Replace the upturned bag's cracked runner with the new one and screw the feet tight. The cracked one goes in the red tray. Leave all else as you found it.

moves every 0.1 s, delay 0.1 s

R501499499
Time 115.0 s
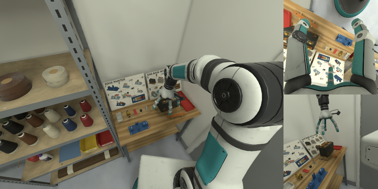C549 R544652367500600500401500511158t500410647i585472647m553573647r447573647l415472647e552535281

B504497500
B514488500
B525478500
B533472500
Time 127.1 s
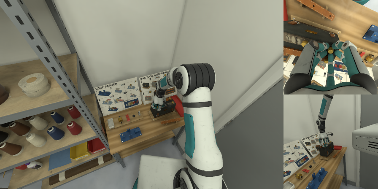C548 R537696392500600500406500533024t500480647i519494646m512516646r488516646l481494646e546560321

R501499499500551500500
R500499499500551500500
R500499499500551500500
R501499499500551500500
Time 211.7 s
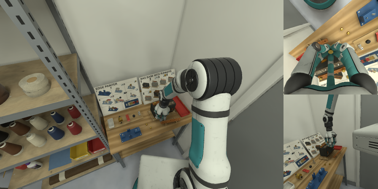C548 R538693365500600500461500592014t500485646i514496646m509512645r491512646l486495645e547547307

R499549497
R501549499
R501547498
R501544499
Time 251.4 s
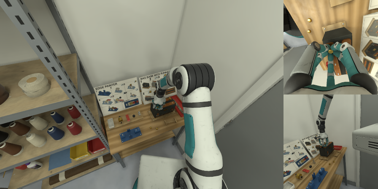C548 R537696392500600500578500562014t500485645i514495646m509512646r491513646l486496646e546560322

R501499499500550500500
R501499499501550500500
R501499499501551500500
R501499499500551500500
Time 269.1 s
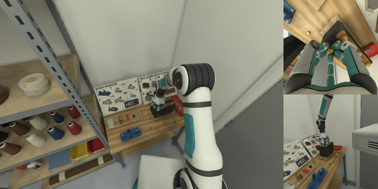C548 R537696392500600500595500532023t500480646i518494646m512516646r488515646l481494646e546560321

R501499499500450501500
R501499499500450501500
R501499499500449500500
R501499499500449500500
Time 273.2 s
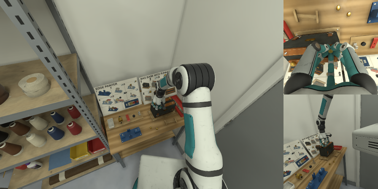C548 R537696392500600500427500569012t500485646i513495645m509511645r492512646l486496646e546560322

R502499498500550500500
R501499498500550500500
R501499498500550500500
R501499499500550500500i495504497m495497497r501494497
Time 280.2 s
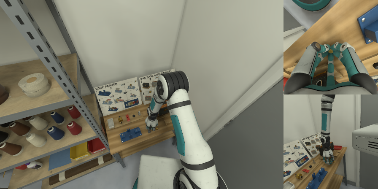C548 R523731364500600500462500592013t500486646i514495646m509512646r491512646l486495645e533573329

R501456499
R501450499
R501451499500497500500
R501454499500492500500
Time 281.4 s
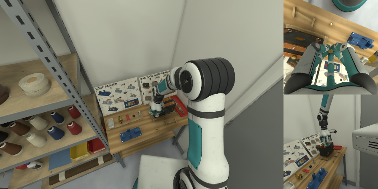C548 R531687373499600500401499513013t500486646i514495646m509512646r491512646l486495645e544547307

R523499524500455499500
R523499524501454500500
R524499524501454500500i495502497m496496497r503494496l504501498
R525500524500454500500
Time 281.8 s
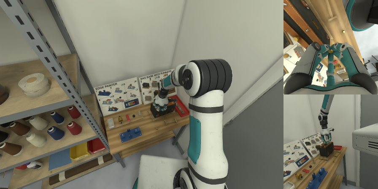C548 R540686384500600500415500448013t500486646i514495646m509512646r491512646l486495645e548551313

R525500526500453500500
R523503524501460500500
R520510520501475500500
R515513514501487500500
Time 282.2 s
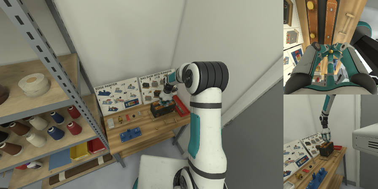C548 R550687395500600500465500406013t500486646i514496645m508512645r491511646l486495646e552557319

R507512506
R502508500m497496498r505496497l505502498
hold
R501500499
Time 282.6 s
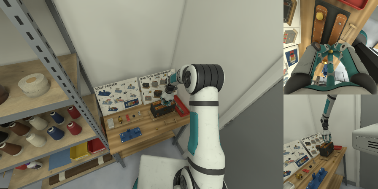C548 R554693399500600500476500403013t500486646i514496645m508512645r491511646l486495646e554561323

hold
hold
hold
R500500499
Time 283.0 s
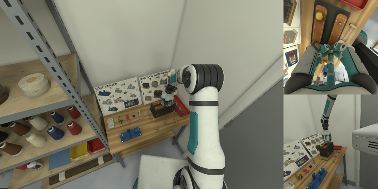C548 R554693399500600500476500403013t500486646i514496645m508512646r491512646l486495646e554561323

R500502499
R501503499
R501503499
R501504498
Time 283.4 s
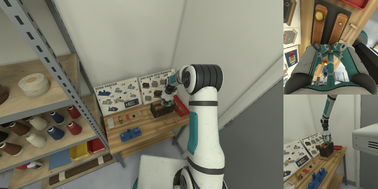C548 R554694399500600500476500403013t500486646i514496645m508512646r491512646l486495646e554562324

R501504498
hold
R501500499t500503499m497495497r503495497l505503497
hold
hold
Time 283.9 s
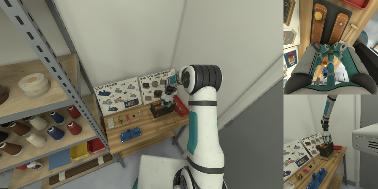C548 R554696399500600500476500403013t500486645i513496645m508512646r491512646l486496646e554563325

R501500499500508500500l505502497
R501500499500518500500
R501500499500532500500
R501500499500544500500
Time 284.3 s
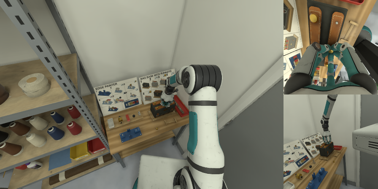C548 R554696399500600500458500409013t500486646i513496645m509512646r491512646l486496646e554563325

R501500499500550500500
R501500499500551500500
R501500499500551500500
R501500499500552500500
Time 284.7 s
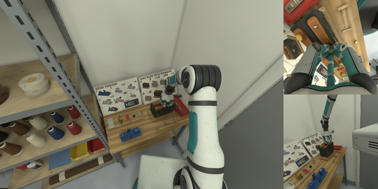C548 R554696399500600500408500461013t500486646i513496645m509512646r492512646l486496646e554563325

R501500499500552500500
R501500499500551500500i496502498m495496497l505500497
R501500499500551501500
R501500499500552501500
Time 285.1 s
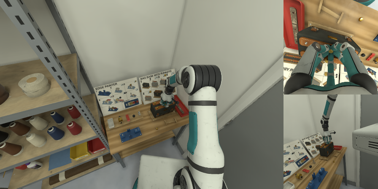C548 R554696399500600500407500536013t500486646i514495645m509512646r492512645l487496645e554563325

R501500499500552500500
R500500499500551500500
R500500499500551500500
R501500499500552500500
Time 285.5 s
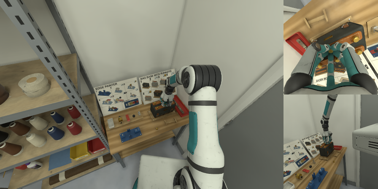C548 R554696399500600500458500591012t500486646i514495645m508512646r491511645l487495645e554563325

R501500499500552500500
R501500499500552500500
R501500499500551500500
R501500499501551500500
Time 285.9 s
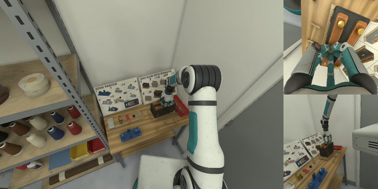C548 R554696399500600500534500594012t500486646i514495645m508512646r491511645l487495645e554563325

R501500499501552500500
R501500499500552500500
R501500499500551500500
R501500499500551500500t500504498i496503498m497495497r502496498l504502498
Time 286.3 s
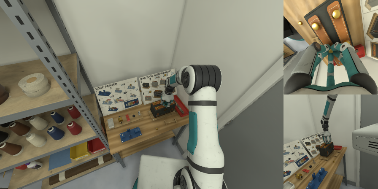C548 R554696399500600500590500544012t500486646i513495645m508512646r491511645l487495645e554563325

R501500499500551500500
R501500499500551500500
R501500499501552500500
R501500499501552500500
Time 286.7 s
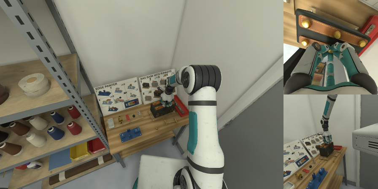C548 R554696399500600500595500470012t500486646i513496645m508512646r491512646l486496645e554563325

R501500499500551500500
R501500499500551500500
R501500499500551500500
R501500499500538500500
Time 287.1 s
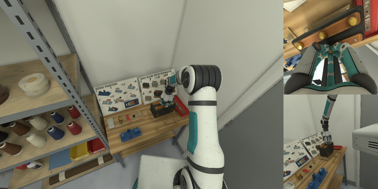C548 R554696399500600500547500412012t500486646i513496645m508512646r491512646l486496645e554563325

R501500499500518500500
hold
hold
Rt500502499i497501499m497497498r502497498l503501499
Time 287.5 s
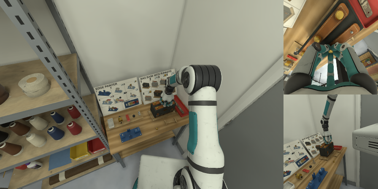C548 R554696399500600500523500403012t500486646i513496645m508512646r491512646l486496645e554563325

R501500499500498500500t500501500i499500500m499499500r501499500l501500500
R501500499500492500500t500499500i501500500m501500500r500501500l499500500
R501500498500484500500m501500500
R501500498500469500500t500499500i501500500m501500500r499501500
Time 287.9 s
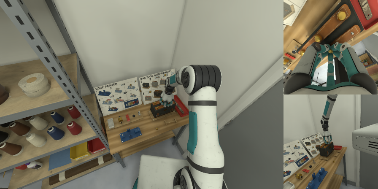C548 R554696400500600500531500405015t500485646i514496646m509513646r490513646l485495646e554563325

R501500499500456500500t500499500i501499500m501501500r499501500l499500500
R501500499500450501500t500497500i503498500m502503500r498503500l497499500
R501499498500449501500t500496499m502503499l496499499
R501499498501449500500t500498500i502499500m501501500r499501500
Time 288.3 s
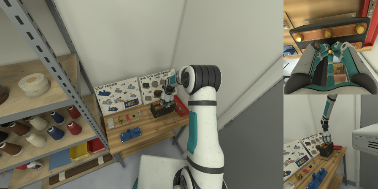C548 R554696399500600500583500444019t500483646i516495646m510514646r489515646l483494646e554563325

R500499499501449500500t500498500i502500500m501501500r500501500l499500500
R500499499500449500500t500499501i502500501m501501501r500501500l499500501
R501499499500450500500t500498501i502499501
R501499499500450500500
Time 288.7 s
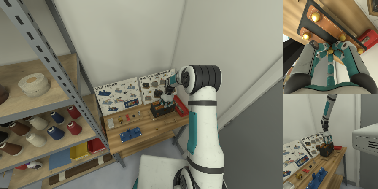C548 R554696399500600500598500518023t500481646i518495646m511516646r488516646l481494646e554563325

R501498499500449500500l500500501
R501498499500449500500
R501499499500449500500
R501500499500449500500
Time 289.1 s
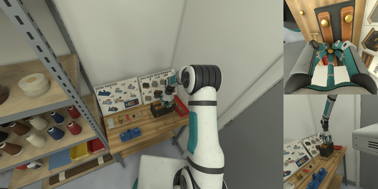C548 R554696399500600500559500581024t500480647i519494646m512516646r488516646l481494647e554563325

R501499499500449500500
R501499499500449500500
R501499499500450500500
R501499499500450500500
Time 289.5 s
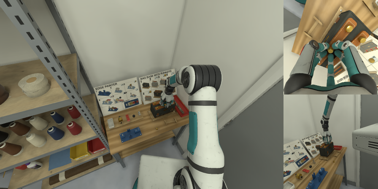C548 R554696399500600500485500599024t500480647i519494646m512516646r488516646l481494647e554563325

R501499499500449500500
R501499499500449500500
R501499498500449500500
R501499498500449500500
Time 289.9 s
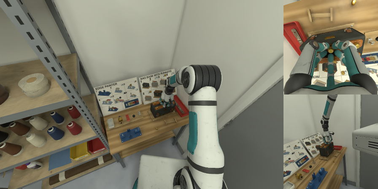C548 R554696399500600500421500561024t500480647i519494646m512516646r488516646l481494647e554563325

R501499499500449500500
R500499499500449500500
R500499499500449500500
R501499499500450500500
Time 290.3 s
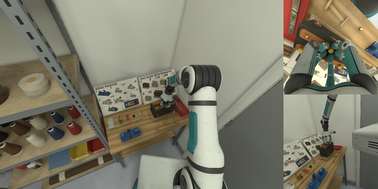C548 R554696399500600500401500488024t500480647i519494646m512516646r488516646l481494647e554563325

R501499499501450500500
R501499499501449500500
R501499498500449500500
R501499499500449500500
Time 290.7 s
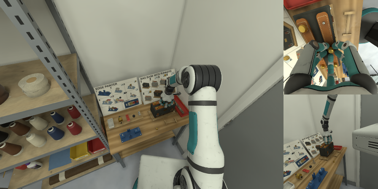C548 R554696399500600500437500422024t500480647i519494646m512516646r488516646l481494647e554563325

R501499499500463500500
R501499499500483500500
hold
hold
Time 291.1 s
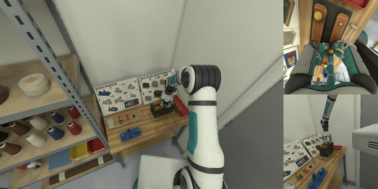C548 R554696399500600500476500403024t500480647i519494646m512516646r488516646l481494647e554563325

Rt500502500i498501500m499498500r501499500l502501500
R501499498500502500500t500505500i496502500m497496500r502497500l505501500
Ri495502500
R501499499500505500500t500505500i495501500m497496500r502497500l505501500
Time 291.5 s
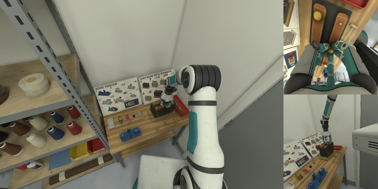C548 R554696399500600500475500403019t500483647i517495647m510514647r489515646l483495647e554563325

R501499499500522500500t500501499i499500499m499499499r500499499l502501499
R501499499500541500500t500503498i495502497m496495497r503496498l506502497
R501499499500550500500t500505497i493503495m495494495r504495496l508502495
R501499499501552500500t500504498
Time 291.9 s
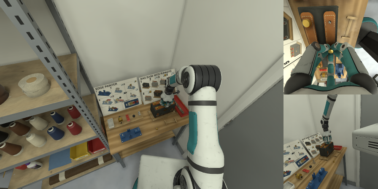C548 R554696399500600500437500422015t500485646i514495646m509512646r491513646l485496647e554563325

R501499499501552500500i495503497l507501496
R501498499500552500500r502496498
R501499499500552501500l507500496
R501499499500552500500
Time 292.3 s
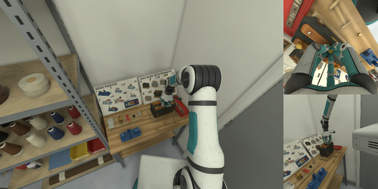C548 R554696399500600500401500490014t500485646i514495646m509512646r491512645l486496646e554563325

R501498499500552500500
R500499499500552500500
R501499499500552500500
R501498499500552500500
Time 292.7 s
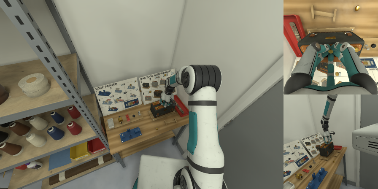C548 R554696399500600500423500563014t500485646i514496646m509512646r491512645l486495646e554563325

R501498499500552500500
R501499499500552500500m494496497l506501497
R501499499501552500500
R501498499501552500500
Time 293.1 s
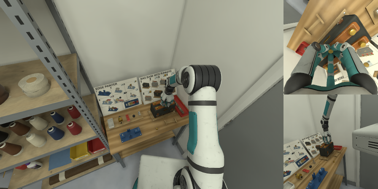C548 R554696399500600500490500600014t500485646i514496646m509512646r491512645l486495646e554563325

R501498499500552500500
R501499499500552501500
R501499499500552500500r503497498
R501499499500552500500l506502497
